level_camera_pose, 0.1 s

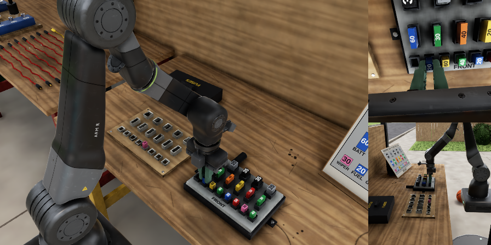R 57 725 621, 0 100 0, 71 0 -70, 11. Base. Camera 795, 0 64 77, 100 1 0
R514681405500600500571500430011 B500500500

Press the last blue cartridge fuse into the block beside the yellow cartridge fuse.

R514684405500600500571500430000
